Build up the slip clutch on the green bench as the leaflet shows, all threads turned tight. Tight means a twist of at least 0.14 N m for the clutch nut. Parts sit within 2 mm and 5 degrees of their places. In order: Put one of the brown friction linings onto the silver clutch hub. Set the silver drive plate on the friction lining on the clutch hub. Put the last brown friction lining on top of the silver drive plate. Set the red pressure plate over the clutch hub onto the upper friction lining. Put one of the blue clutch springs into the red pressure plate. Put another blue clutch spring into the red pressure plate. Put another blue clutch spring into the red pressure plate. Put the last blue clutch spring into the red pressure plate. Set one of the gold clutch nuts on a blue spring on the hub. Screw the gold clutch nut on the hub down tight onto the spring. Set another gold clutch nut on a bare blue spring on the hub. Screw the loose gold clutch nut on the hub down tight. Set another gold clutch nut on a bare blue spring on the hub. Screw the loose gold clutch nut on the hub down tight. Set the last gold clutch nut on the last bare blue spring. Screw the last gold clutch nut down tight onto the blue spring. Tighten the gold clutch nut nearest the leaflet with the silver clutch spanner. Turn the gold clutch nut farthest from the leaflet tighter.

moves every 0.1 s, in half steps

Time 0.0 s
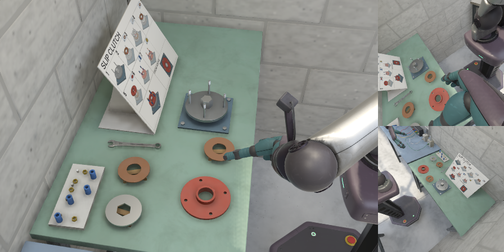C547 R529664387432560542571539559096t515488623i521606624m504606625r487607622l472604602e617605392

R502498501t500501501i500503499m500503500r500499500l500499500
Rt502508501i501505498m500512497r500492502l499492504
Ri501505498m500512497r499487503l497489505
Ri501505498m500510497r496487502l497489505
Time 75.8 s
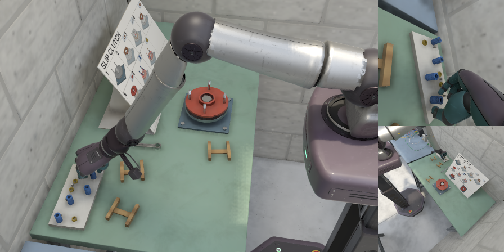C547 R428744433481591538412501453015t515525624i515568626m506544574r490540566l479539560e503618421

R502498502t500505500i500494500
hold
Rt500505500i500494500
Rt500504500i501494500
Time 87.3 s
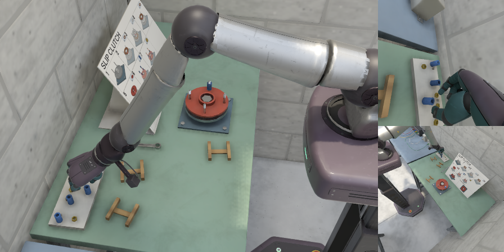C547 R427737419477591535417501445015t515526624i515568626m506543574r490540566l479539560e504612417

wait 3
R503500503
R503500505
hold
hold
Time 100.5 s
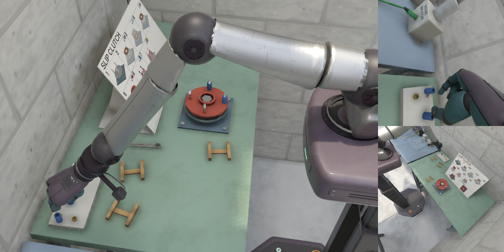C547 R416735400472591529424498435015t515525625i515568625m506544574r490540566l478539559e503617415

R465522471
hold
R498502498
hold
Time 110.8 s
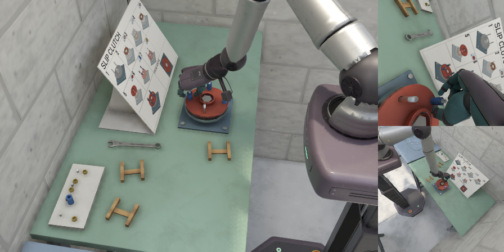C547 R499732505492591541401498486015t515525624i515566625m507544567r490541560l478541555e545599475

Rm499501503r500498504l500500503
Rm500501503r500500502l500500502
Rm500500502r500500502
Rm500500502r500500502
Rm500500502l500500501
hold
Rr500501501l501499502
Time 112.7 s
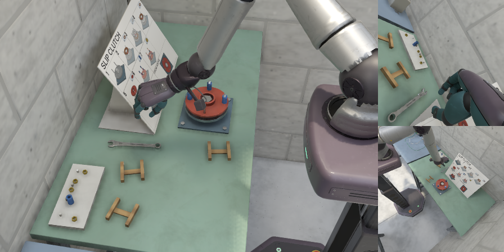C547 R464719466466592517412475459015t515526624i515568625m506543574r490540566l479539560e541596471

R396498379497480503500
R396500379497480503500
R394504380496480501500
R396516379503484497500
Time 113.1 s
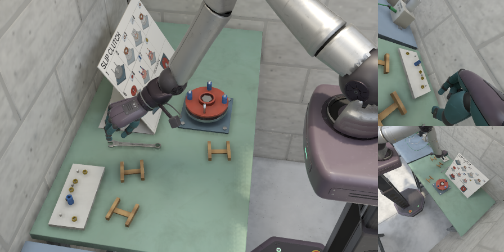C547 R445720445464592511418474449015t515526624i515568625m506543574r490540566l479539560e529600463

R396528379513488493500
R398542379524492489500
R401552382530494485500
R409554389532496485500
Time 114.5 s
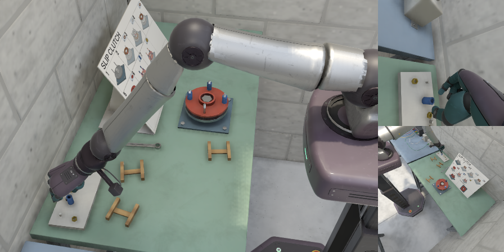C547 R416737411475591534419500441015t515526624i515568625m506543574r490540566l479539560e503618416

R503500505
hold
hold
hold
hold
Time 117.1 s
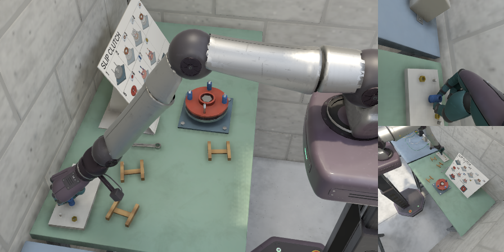C547 R415744412475591534419500441002t515534624i516558625m507544570r490540562l479539556e502625417

hold
R502494502
R504472501
R510444508
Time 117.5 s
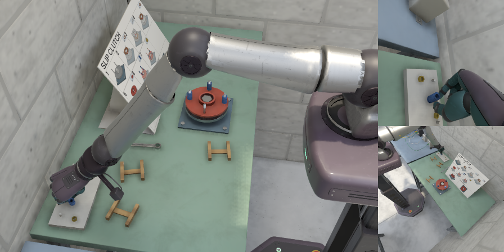C547 R415743412475591534419500441000t515535624i516557625m507544569r490541561l478541555e502624417

R535424527493502506500i500498500
R563420554484502510500t500502500i500498500m500500499
R587434573474502512500t500497501i500504501m500500506r500499505l501499505
R572456558478502511500t500499501i500504501m500500502r500500502l500500502
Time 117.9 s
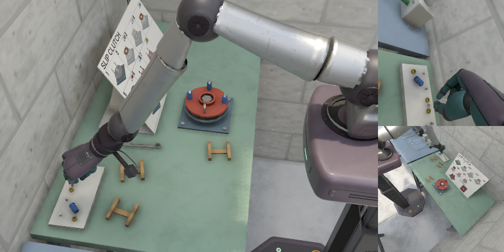C547 R423731419472592528419493442000t515537624i516555625m507543569r490541562l478540556e506610427

Rm500500502r500500502l500500502
Rm499500502r500500502l500500501
R504500499
Rm500500502
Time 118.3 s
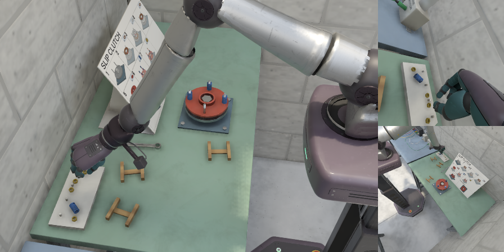C547 R428728422469592523419487443000t515536624i516559626m506543573r490540565l478540559e509607435

Rl501499501
R501502496502500502500t500491500i499508500
R495514477513500505500t500489500i499510500
R487526458524498509500
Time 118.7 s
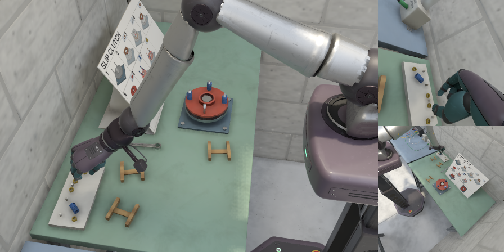C547 R428730420468591526419488442012t515527624i516566625m507543574r490540566l479539560e508607431

R482534443533498511500
R477536440537498512500
R477538440540500514500
R477536441540498514500
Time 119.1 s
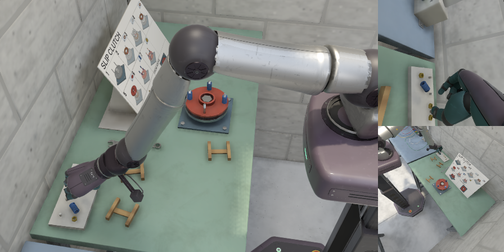C547 R424736412463583541420494440016t515525624i515568626m507543574r490540566l479539560e503614403

R480532447536498515500
R484526456529498512500
R492516473518500508500
R497506486
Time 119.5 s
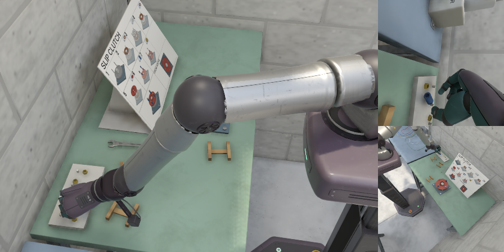C547 R421741404457571555421500439016t515525624i515568626m507543574r490540566l479539560e505625381

hold
hold
hold
R500512502
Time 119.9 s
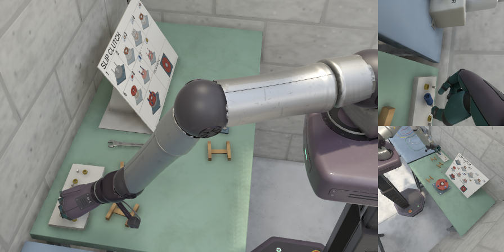C547 R420741404457571556421500439016t515525624i515568626m507543574r490540566l479539560e506626379

R501526504502498500500
R501536504
R501532504
R502522502
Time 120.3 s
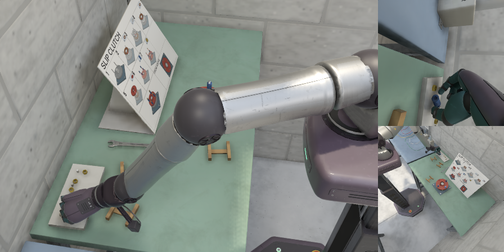C547 R420746404456570556421501438016t515525624i515568626m507543574r490540566l479539560e505631380

hold
hold
hold
Rt500506500i500494500
Rt500503500i500498500
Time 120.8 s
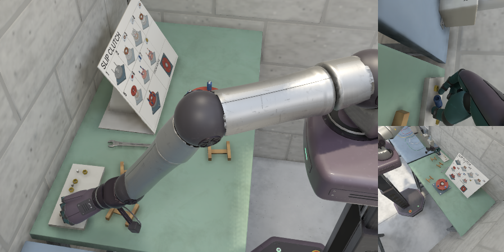C547 R420747404456570556421500438016t515525624i515568625m507543574r490540566l479539560e505632380

Rt501507499i501493499m500500499r500500499l500500499
Rt501509498i501490498m500500497r500500497l501500497
Rt501509498i501490498
Ri501493498m500500497r500500497
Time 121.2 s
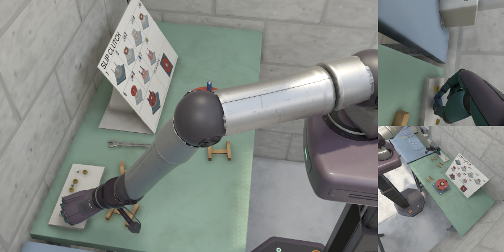C547 R420747404456570556422500438004t515533623i515561625m507543571r490540564l479539557e505632380

Rt501505499i501494498m500500497r500500497l501500497
Rm500500497
Rm500500497r500500497
Rt501505499m500500497r500501497l500500498
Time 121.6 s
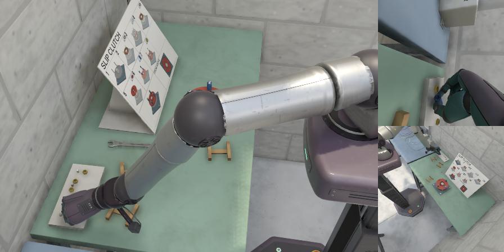C547 R420747404456570556422500438003t515533623i516561624m507543568r490540561l479539555e505632380

Rt501506499m500500497l500500498
R503496503m500500497r500501497
R503492503i501494499l500501498
R503480503t501504499i501495499m500501498r500501498l500501499
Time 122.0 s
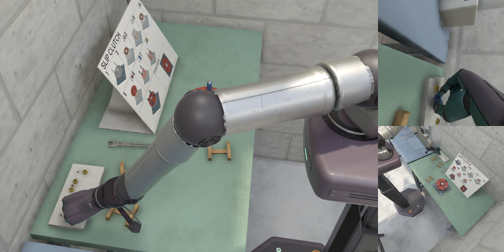C547 R420747404456570556421501438003t515534624i516561625m507543564r490541557l479539552e505632380

R503462503t500502499i500497499m500501500r499502500l500501500
R510444510496502499500t500501499i500498499m500501502r500501501l500501501
R526432525488502501500r500500502l500501502
R545434546475506499500t500503500i500498500m499500503r500500502l500500502
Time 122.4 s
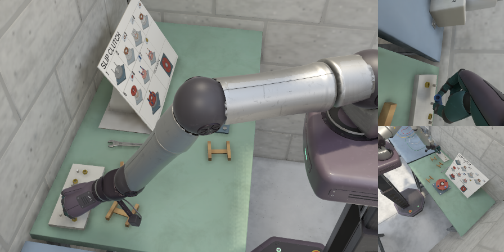C547 R422739406457572555421499439005t515533624i516561625m507544565r490542558l478541553e505623382

R561444563459508499500
R573452574447510499500t500504499i500497499r500500501
R581458583438512499500i501495499
R588460587436512499500t500505498i501494498m500500499r500500499l501500499
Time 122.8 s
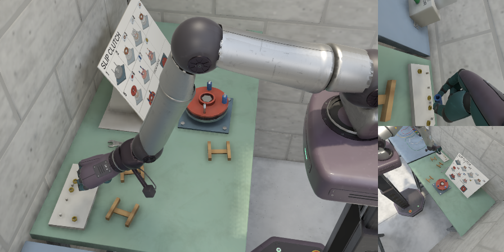C547 R431732415459582540418487444004t515533624i515561625m506544567r490542560l478540554e504608406

R593462590436512499500m500500498
R595464592445514500500t501506498i501493498m500500497r500501498l500501498
R595470592459520501500r500501498
R597474590474528502500m500501498r500501498l500501498
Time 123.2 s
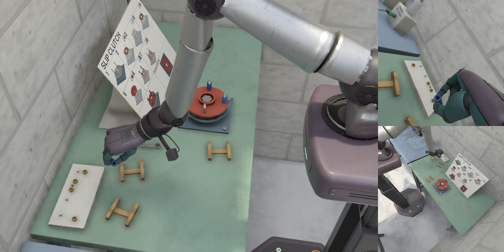C547 R449725431462592511414469461004t515533623i516560625m506544564r490542558l478541552e512601435

R597478588486532501500
R597480588492534500500t500505499i500496499
R597482588494536499500t501506499i501495499
R597482588494536499500
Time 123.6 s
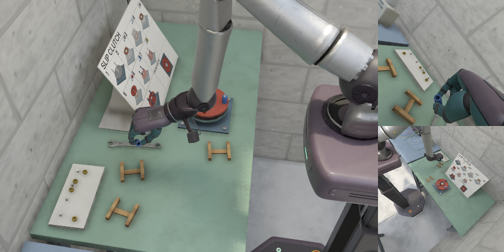C547 R465722446463592512408466481004t515533624i516561625m506545563r490543557l478542551e518596444

R597482588494536501500t500503499i500498499m500499501r500500501l500500501
R594482586490534500500t500502499m500499503r500499502l500499502
R590486585483530497500
R583488580471524496500m500500503r500499502l501499502
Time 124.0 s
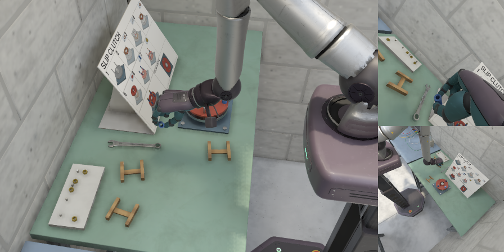C547 R479719459466593514406465499004t515533624i516561625m506544565r490542558l478541553e525593453

R576492576456514495500
R570494571443508494500
R567498572439506493500
R566500570439504493500
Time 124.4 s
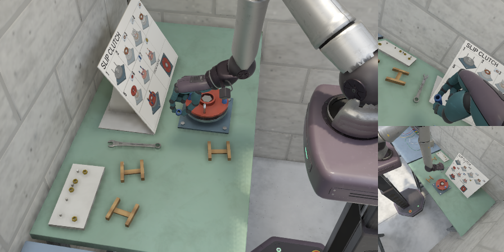C547 R492718472469595492406470516004t515533623i515561625m506544567r490541559l479540554e540591467

R566502568439504493500t500503500i500496500
R562502562437504491500t500502500i500497500r500500501l500500501
R557502557437504491500
R549504547441504492500t501504499i501496499
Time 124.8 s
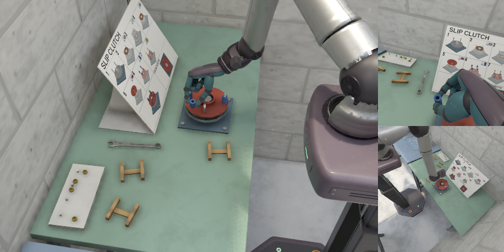C547 R503718483472585456405484528005t515533624i515561625m506544567r490541560l479540555e549597476

R541504536447504493500
R535508529460504494500
R533514528475502497500
R529516522
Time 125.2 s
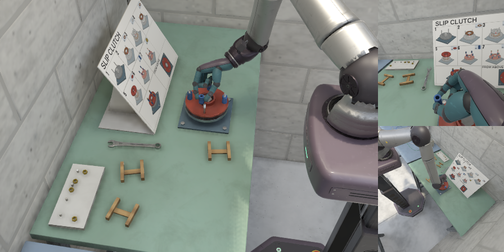C547 R509719489474572436406495533004t515533624i516561625m506544567r490541560l479540555e552605481

hold
hold
hold
hold
hold
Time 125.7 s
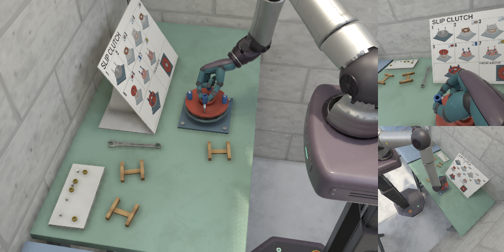C547 R512721491474571435406496533004t516533624i516561625m506544567r490541560l479540555e553607483

hold
R501498496
R501498494
hold
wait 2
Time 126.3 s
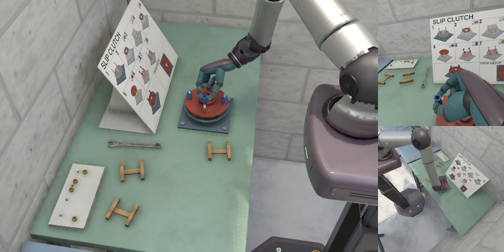C547 R511721490474571435406496533004t516533624i516561625m506544567r490541560l479540555e553607483

R502502498505500495500
R503506497510500492500
R503508497
hold
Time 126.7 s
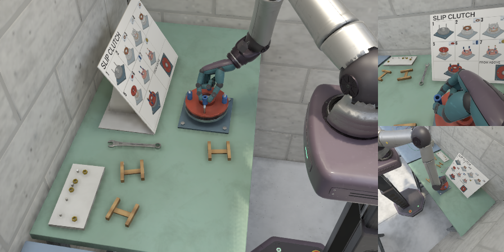C547 R512722490476574437406498533004t516533624i516561625m506544567r490541560l479540555e552606482

R502504498
R502504498502500500500
R502506498
R502506498
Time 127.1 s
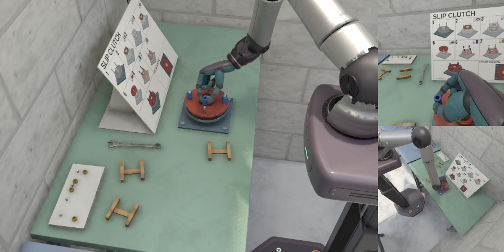C547 R512723490477575438406498533004t516533624i516561625m506544567r490541560l479540555e551606482

R502506498
R502506498
hold
hold
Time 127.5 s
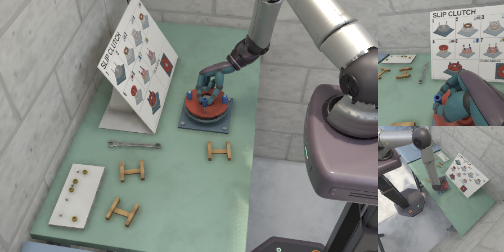C547 R512724490477575438406498533004t516533624i516561625m506544567r490541560l479540555e551607482

hold
R503504497
R503510497
R502518498
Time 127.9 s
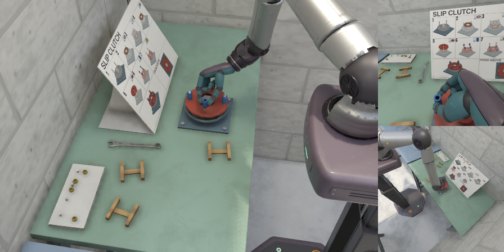C547 R512726490477575438406498533004t515533624i516561625m506544567r490541560l479540555e551608482

R502522498
R502526498
R502526498
R502520498
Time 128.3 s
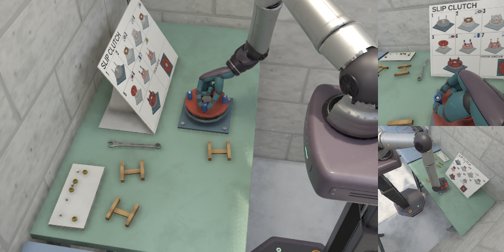C547 R512730490477575438406498533004t516533624i516561625m506544567r490541560l479540555e551612483

R502516498
R502510500
R502506500
hold
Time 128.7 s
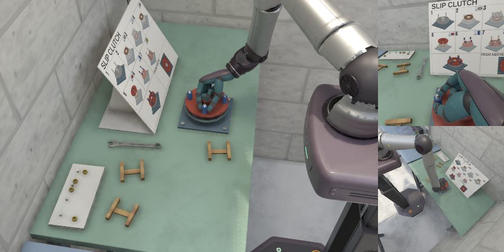C547 R512732490477575438406498533004t516533624i516561625m506544567r490541560l479540555e551614484

R503500497
hold
hold
hold
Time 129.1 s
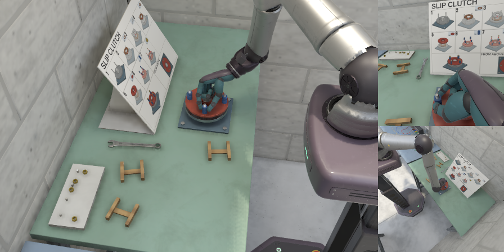C547 R512732490477575438406498533004t516533624i516561625m506544567r490541560l479540555e551615484

Rt501503499i500497499
Rt500501500i500499500
Rt500499500i500501500
Rt500497500i500503500
Rt500495500i500505500
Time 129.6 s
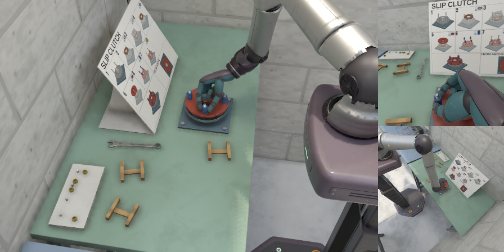C547 R512732490477575438406498533006t515532624i516562625m506544567r490541560l479540555e551615484

hold
Rm500500502r500500502l500500502
Rt500498500i499502500r500499503l500499503
Rm500500502r500498503
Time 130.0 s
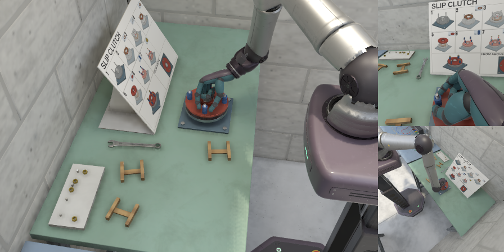C547 R512732490477575438406498533013t515528624i516567626m506544569r490541562l478540556e551615484

Rm500500502r500499503l501499503
Rm500500502
Rm500500502r500500502
Rm500500502
Rm500500502
Rm500500502
R499484494m500500502
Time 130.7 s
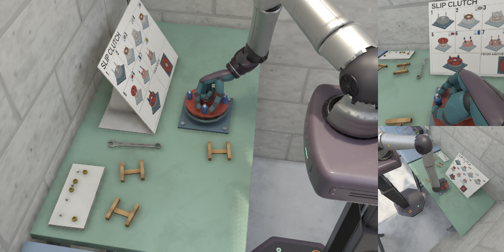C547 R512732490477575438406498533014t515527624i515568626m506544573r491540566l479539559e551615484

R494460491
R475442471511498502500
R449438442530496506500e486412462
R421448411547492510500e477406450
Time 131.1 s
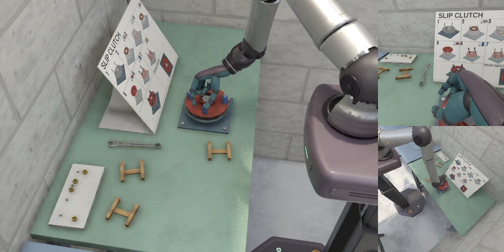C547 R506724485476580446405493532014t515527624i515568626m506544574r491540566l479539559e549605480

R405462390560490512500e465418442
R398476379564490513500e447440434
R397486373566490512500e426460424
R399494374564490511500e405480408
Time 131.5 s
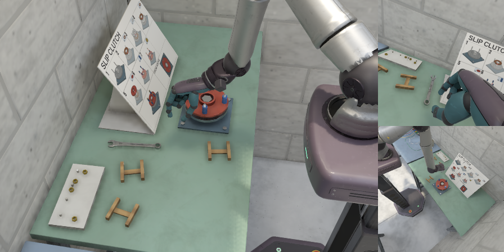C547 R488720466471593477405475520014t515527624i515568626m506544574r491540566l479539559e541594469

R403500380562492511500
R409506391557492510500
R420510405551494509500
R440508431541496508500
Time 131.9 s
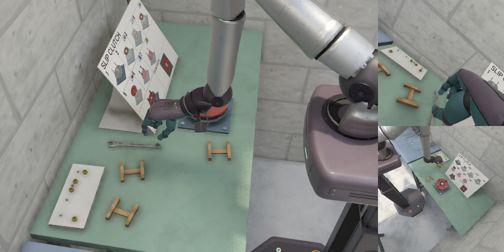C547 R472721449466594505406466506014t515527624i515568626m506544574r491540566l479539559e523594451

R467504460
hold
hold
hold
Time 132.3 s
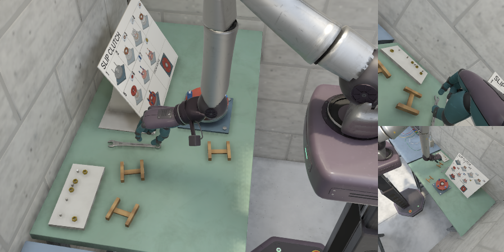C547 R469722446465593512407464503014t515527624i515568626m506544574r491540566l479539559e518596444

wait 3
R502500502
hold
hold
Rt500498500i500502500
Rt499490502i499511502
Rt499477502i499524501
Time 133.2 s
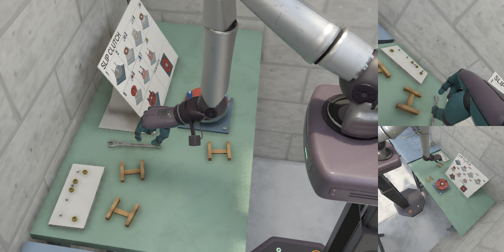C547 R469722446465593512407464503015t515526624i515569626m506544574r491540566l479539559e518596444

Rt500471500i500532498
Rt501472497i501524497
Rt501481497i501515497
hold
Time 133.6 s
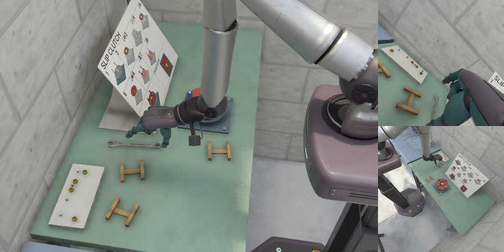C547 R469722446465593512407464503066t515492624i515603624m506544574r491540566l479539559e518596444

hold
hold
R484502485500496502500t500512501i500489501
R469506468500494502500t500511501
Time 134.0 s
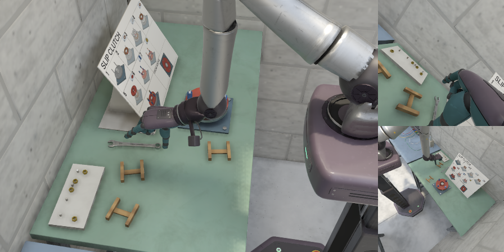C547 R468722445464593512407464502062t515494624i515599625m506544574r491540566l479539559e518596444

R453510453498492502500t500513500i500487500
R448512448498490500500t500510496i500487490
R445514446498490502500t500512489i501486484
R447516446498490502500t500512483i501489484
